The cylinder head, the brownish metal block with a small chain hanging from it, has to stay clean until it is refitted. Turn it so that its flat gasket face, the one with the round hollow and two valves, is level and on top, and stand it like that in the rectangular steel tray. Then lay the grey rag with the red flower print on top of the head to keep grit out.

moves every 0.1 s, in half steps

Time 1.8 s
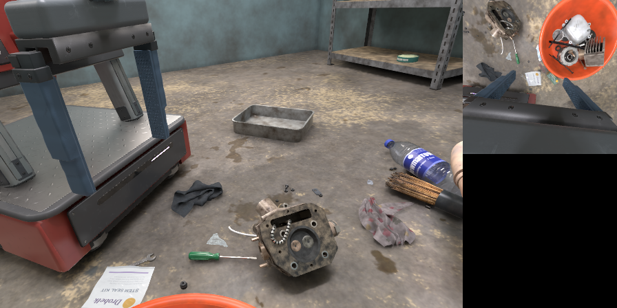C528 R464542327500600501462500407128e432386381

R500500500500500500493
R511506505504496500500
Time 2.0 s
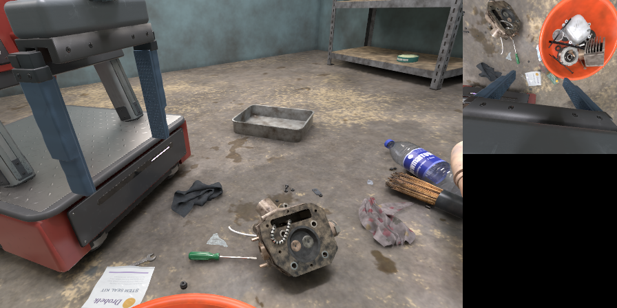C528 R465542327500600501463501407128e432386381

R530514511509492499480
R551522518517486501500
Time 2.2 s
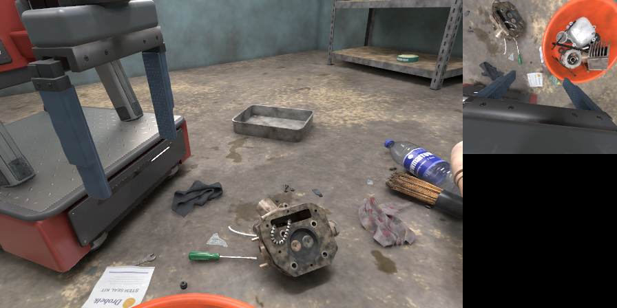C528 R469544329499600505466505406126e434387379

R568530525523480501466
R577536529525478502500
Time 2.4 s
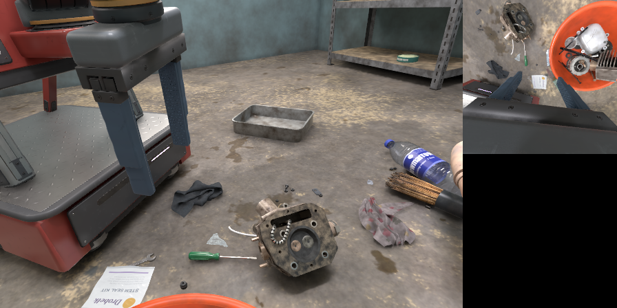C528 R476547331498599514474513404094e440391374

R581538528528476501486
R583538529528476501500
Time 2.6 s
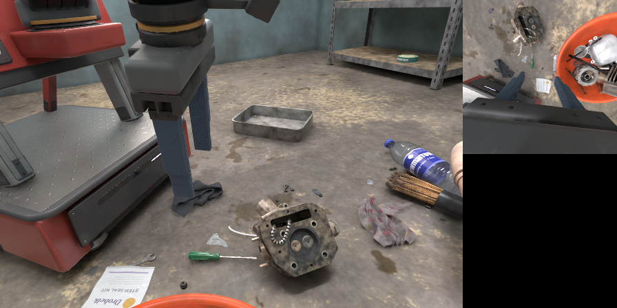C528 R485551334495597524482523404081e447397369

R583538529528476501487
R583536529529478499500
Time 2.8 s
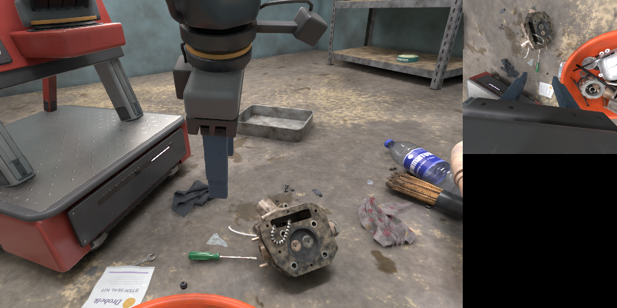C528 R494555338491594533490533406068e455404364

R581536530529478499486
R581536530529476499500
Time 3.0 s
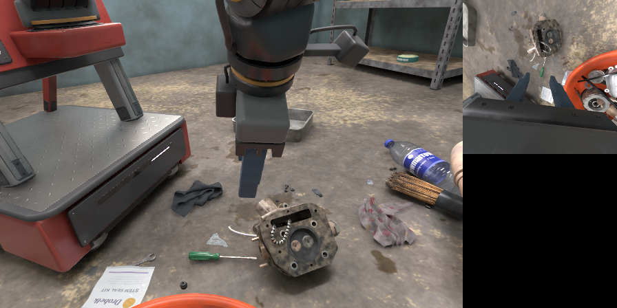C528 R503559341488590542498542409054e463412360

R581536528528476501486
R581536528528478501500
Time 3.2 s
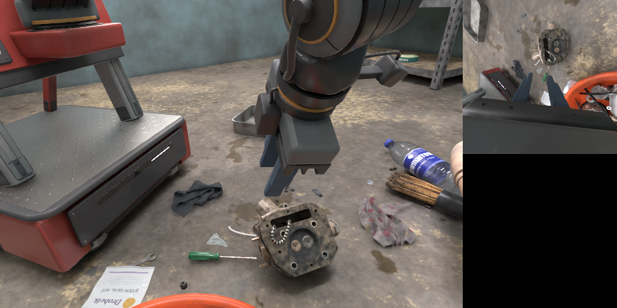C528 R512563344483585550506552415040e471421357

R580536527529478499488
R576542530529478499500
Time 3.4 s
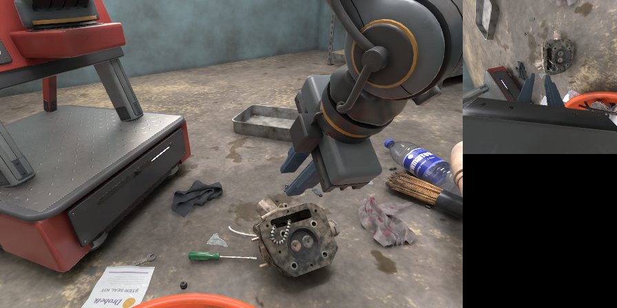C528 R520567347478579557513561421028e478433355

R569552536526478500497
R550562541520482500500
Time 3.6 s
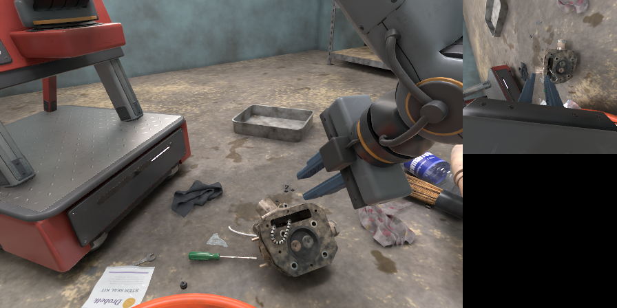C528 R527573351473573562519568429025e485446355

R525568543513490499500
R507558534507496499500
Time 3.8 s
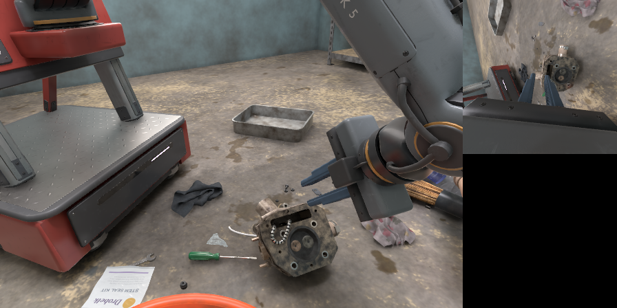C528 R529580355470570565521571432025e490455355

R498538521
R498520510
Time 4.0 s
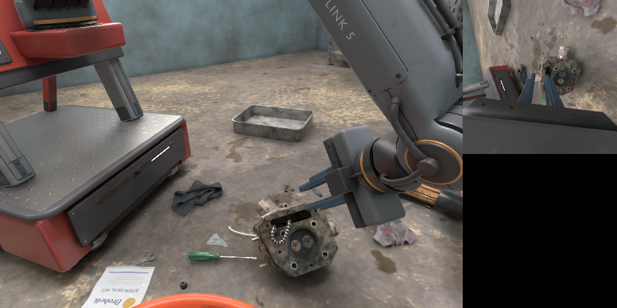C528 R529584357471570565521571433025e491458356

R498510506
R498504504
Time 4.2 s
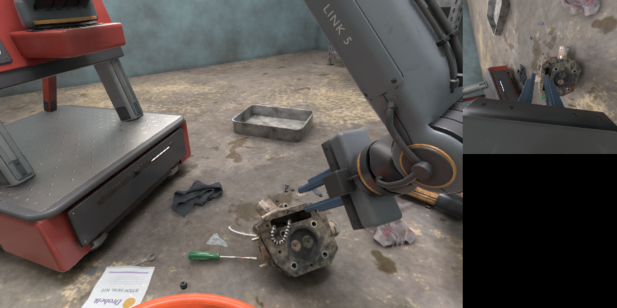C528 R529584358471570565521571433025e491458356

hold
hold
R500502500
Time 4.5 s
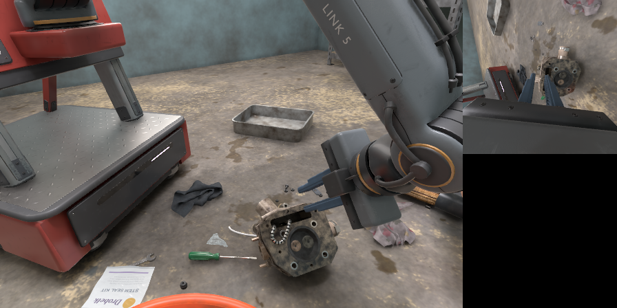C528 R529585358471571565521571432025e491458356

R501516507499498502500
R500530515499494502500
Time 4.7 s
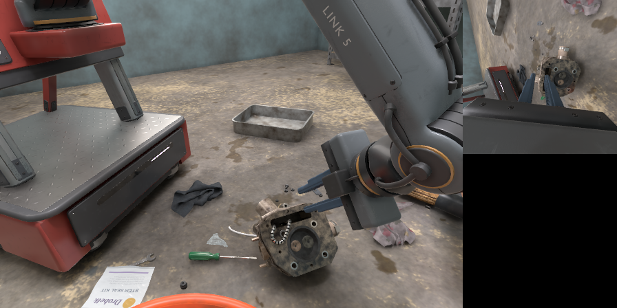C528 R529586358470570564521571432025e492459356

R498536521
R494536524500498500500
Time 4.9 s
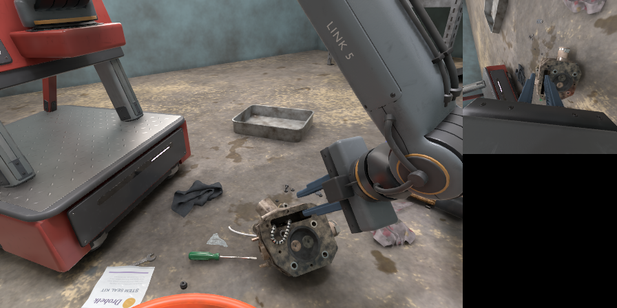C528 R529590360469570564522571433025e493462357

R492532525500498500500
R490528524
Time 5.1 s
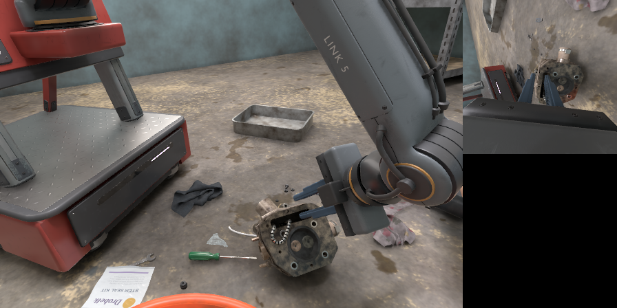C528 R528593363468570564523571433025e494464358

R488526523
R488526523
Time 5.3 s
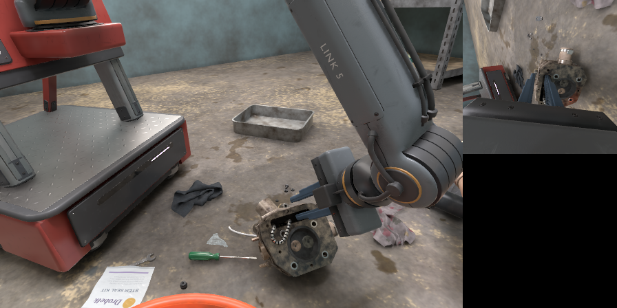C528 R526596366468570563523571433025e495464358

R489524521
R490520519
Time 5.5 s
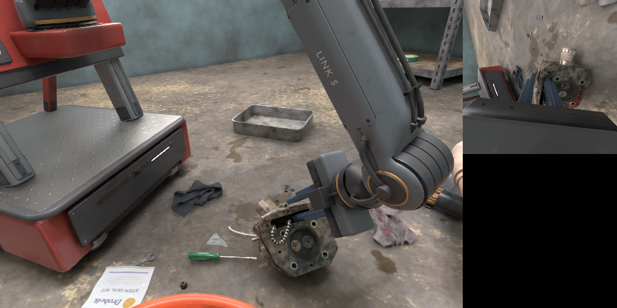C528 R525599368468570563523571433025e495465359

R495510511
hold
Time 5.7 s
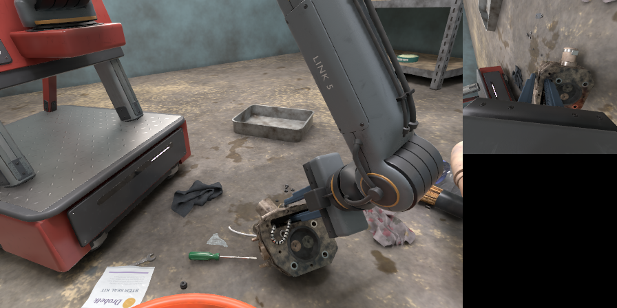C528 R524601370468570563523571433025e495465359

R500500500
R500500500500500500476
hold
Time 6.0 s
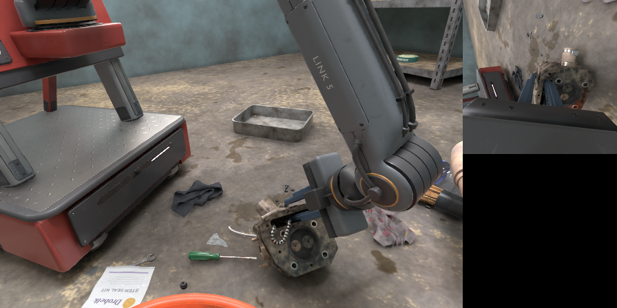C528 R524601370468570563523571433025e495465359

hold
hold
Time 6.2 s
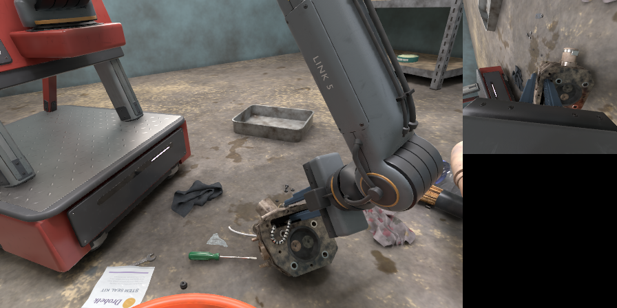C528 R524601370468570563523571433014e496465359

hold
hold
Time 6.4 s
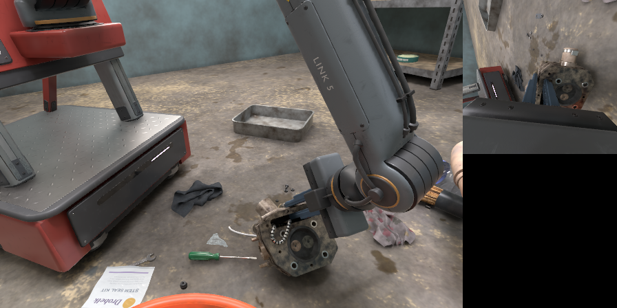C528 R525601370468570564523571433014e495466359

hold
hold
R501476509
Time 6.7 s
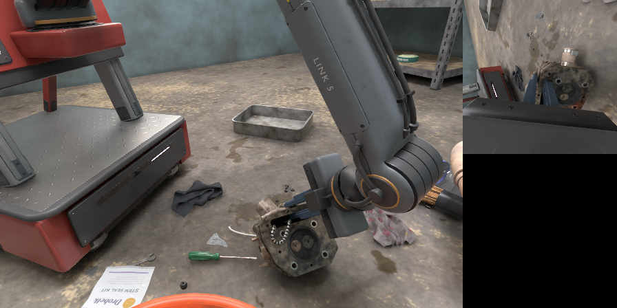C528 R525601370468570564523571434014e495466359

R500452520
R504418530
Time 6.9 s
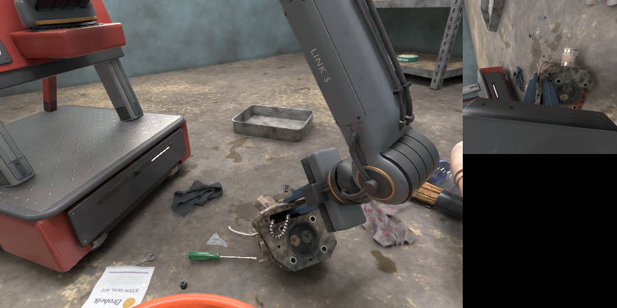C528 R524597372469570564524571434017e495461360

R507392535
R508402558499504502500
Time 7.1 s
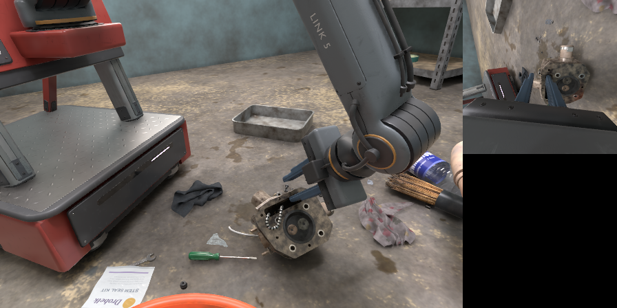C528 R525587376469571564524571433032e494451364

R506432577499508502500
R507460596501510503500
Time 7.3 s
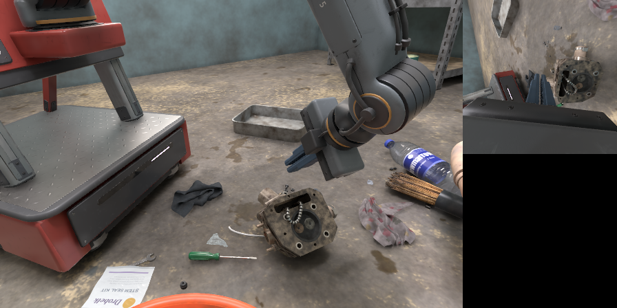C528 R526579384470571564521570432000e494442369

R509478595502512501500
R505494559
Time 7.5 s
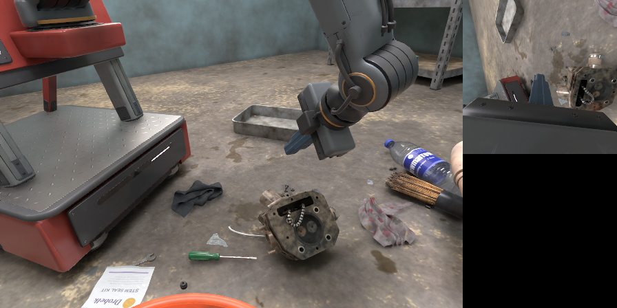C528 R527576394473571565518570431000e495438374

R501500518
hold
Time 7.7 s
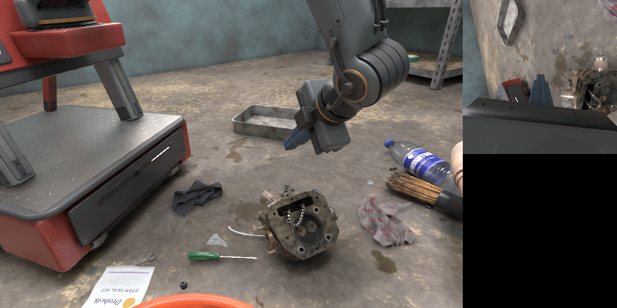C528 R527576397474571566518570431000e495437375

R501500498500500500510
R506506481500496500507
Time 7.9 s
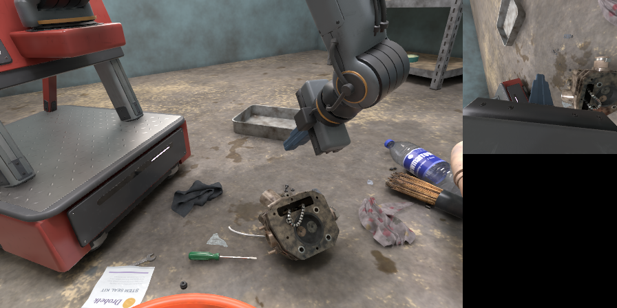C528 R527576397474571566518571431000e495437375

R512514457500492500513
R519526430500488500500
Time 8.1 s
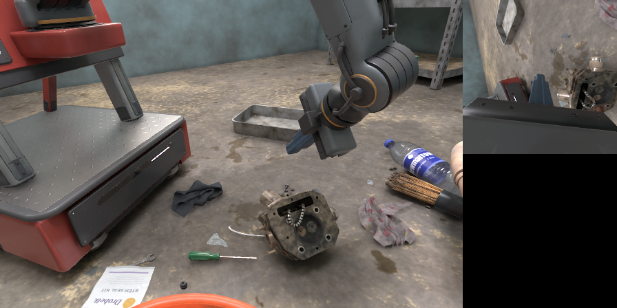C528 R528578392472571565520571432000e495440373

R524532413500486500521
R524534408500484500500
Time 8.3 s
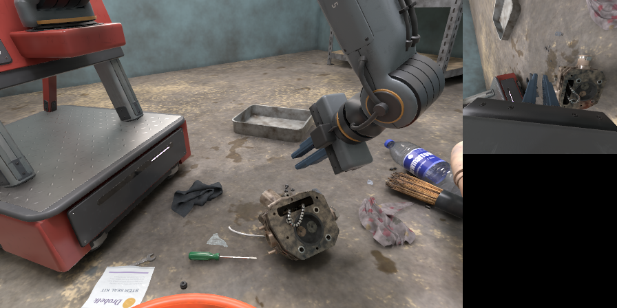C528 R531581383468570564523571433021e497448369

R522532414501486498500
R519524436500490500500
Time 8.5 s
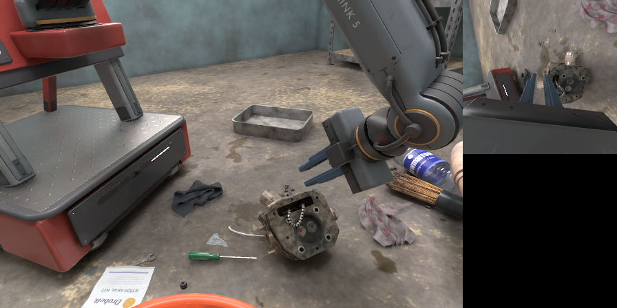C528 R533584374465570562527571435021e497456365

R511516459500494500503
R506508481498496499500
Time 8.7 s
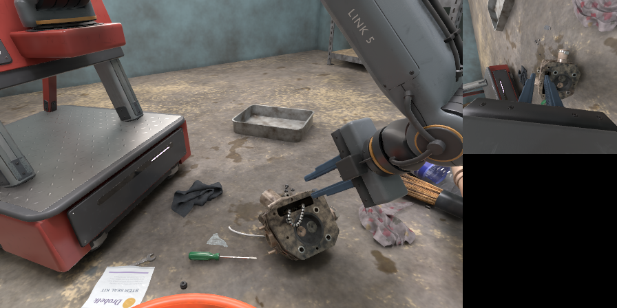C528 R535586369463570561528571436024e497461364

R504504491
hold
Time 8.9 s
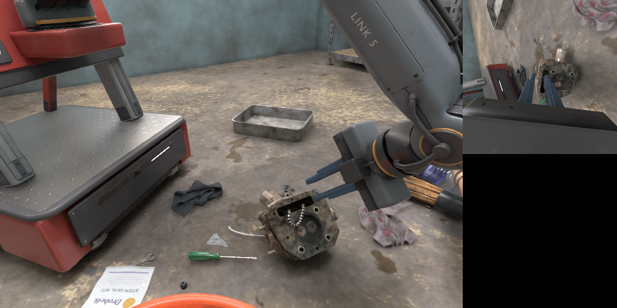C528 R535587368463570561529571436024e498462364

R501500498500498500500
R500500500
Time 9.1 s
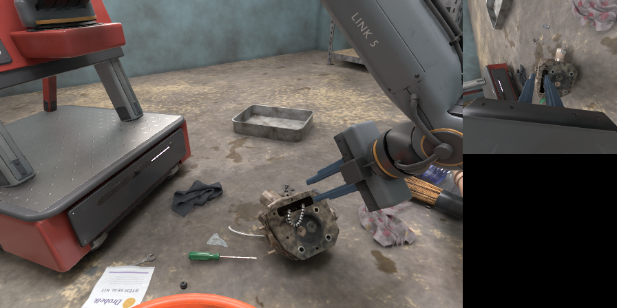C528 R535587367463570561529571436024e498462364

hold
R499502502
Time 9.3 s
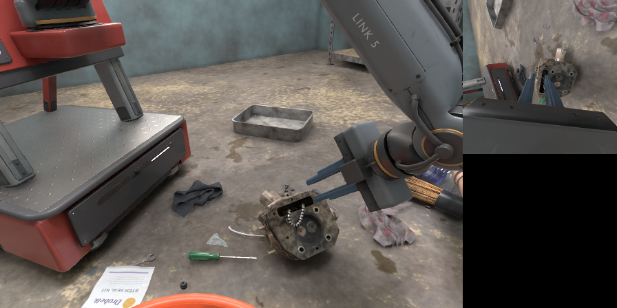C528 R535587368463570560529571436024e498463364

R502514512
R504530526
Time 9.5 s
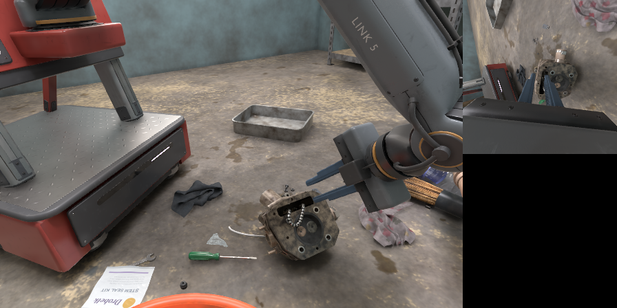C528 R535589369463570560529571436024e498463364

R500536530
R493532525500498500500
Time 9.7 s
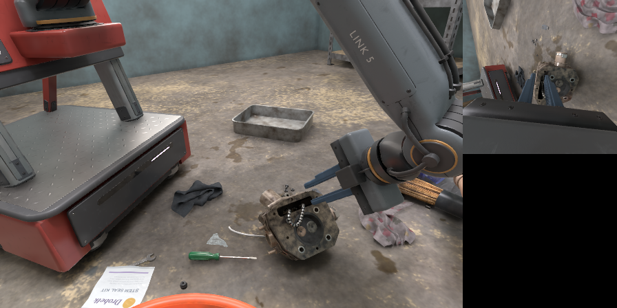C528 R535593372462570560530571436024e499465365

R485520511
R476508496
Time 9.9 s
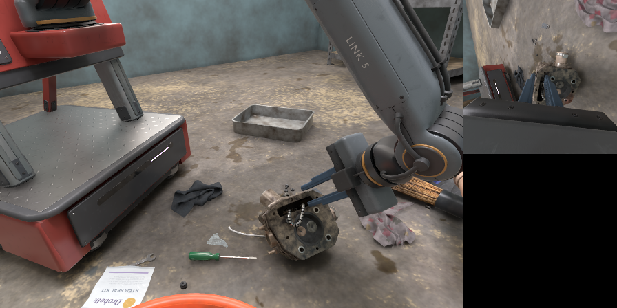C528 R533595373462570560530571436024e500466366

R471502487
R471502487
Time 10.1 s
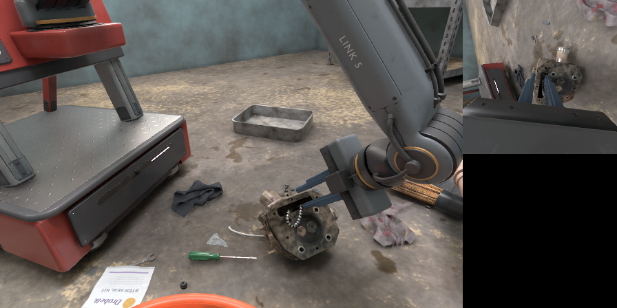C528 R530595372462570560530571436024e499465365

R471502487
R473500491
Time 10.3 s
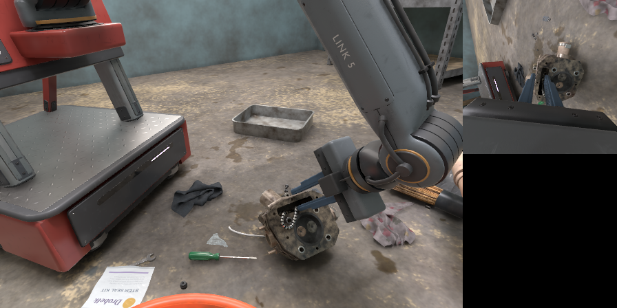C528 R528595370463570560530571436024e498463363

R492498499
R514494508
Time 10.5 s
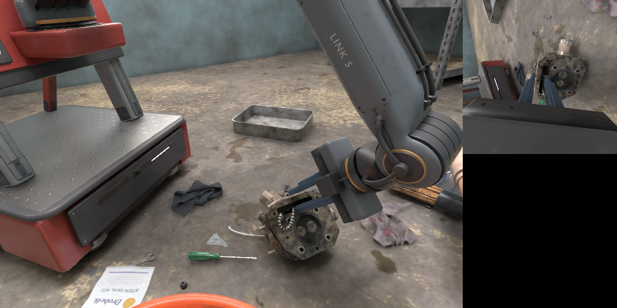C528 R527594370462570560530571436024e497463363

R525492513
R521492511
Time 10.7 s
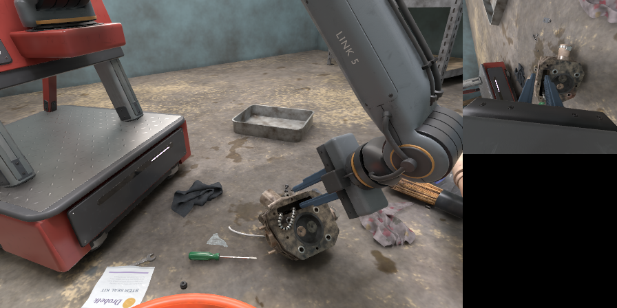C528 R530593372462570560530571436024e498463364

R514496508
R509498504
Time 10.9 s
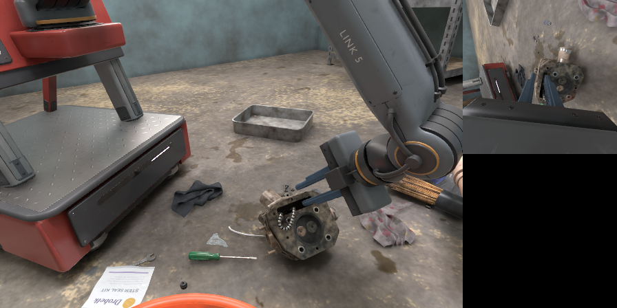C528 R531593373462570560530571436024e499463365

R504498502
hold
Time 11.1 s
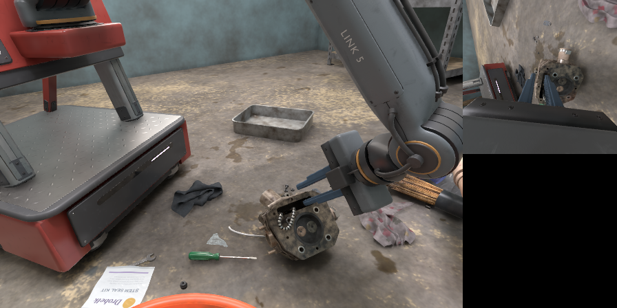C528 R531593373462570560530571436024e499463365

hold
hold
R497508507500502500500
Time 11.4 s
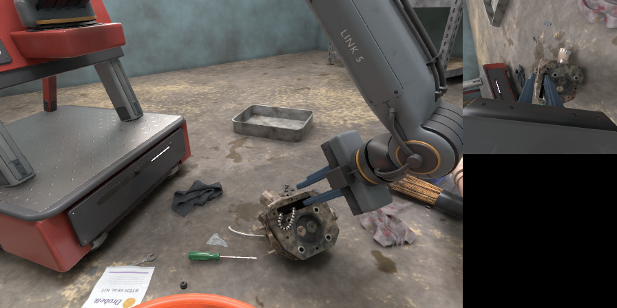C528 R531593373462570560530571436024e499463365

R492518514
R487524520500502500500
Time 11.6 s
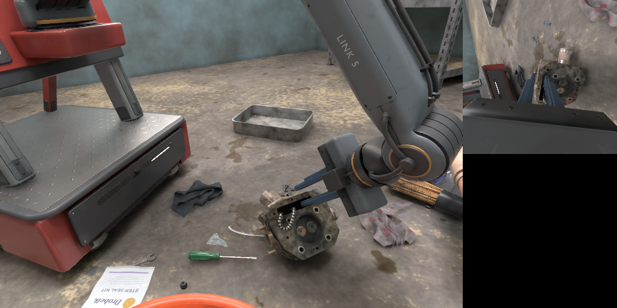C528 R530595375462570560529571436024e499464365

R486524522
R487524520
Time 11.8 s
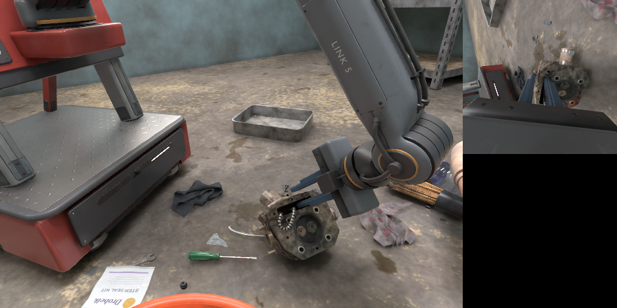C528 R529598377463570561529571436024e499464366

R488522519
R493512510
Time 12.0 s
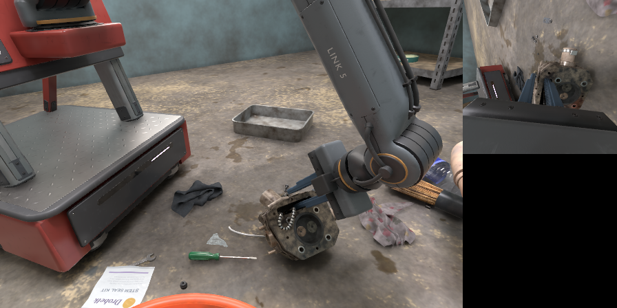C528 R528600379463570561529571436024e500465366

R498502504
hold
R500500500500500500476
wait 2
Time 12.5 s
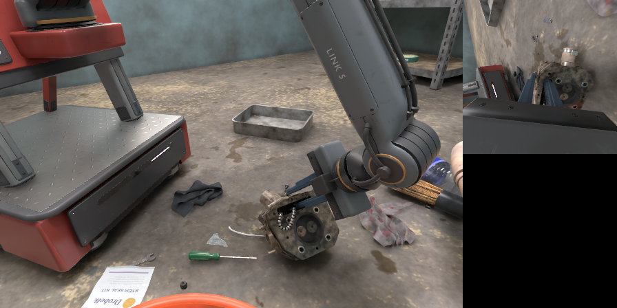C528 R528600379463570561529571436024e500465366

hold
hold
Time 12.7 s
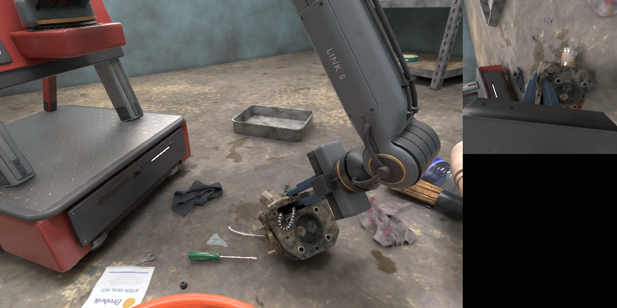C528 R528600379463570561529571436014e500465366

hold
hold
R500500500498500499500
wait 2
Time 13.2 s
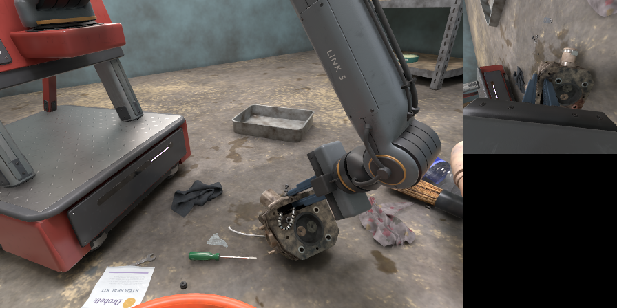C528 R528600379463570561529571436014e500465366

R501478509
R501456518
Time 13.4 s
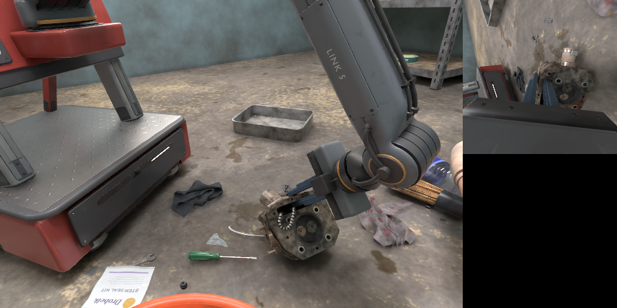C528 R527600380463571561530571436014e500464367

R503422528
R506394531
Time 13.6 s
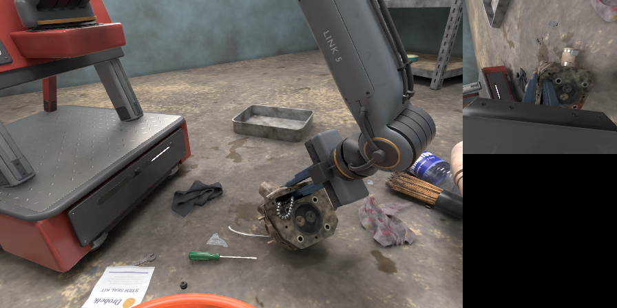C528 R527594383464571561530571436014e499457369

R508392547499504502500
R507410564499506502500
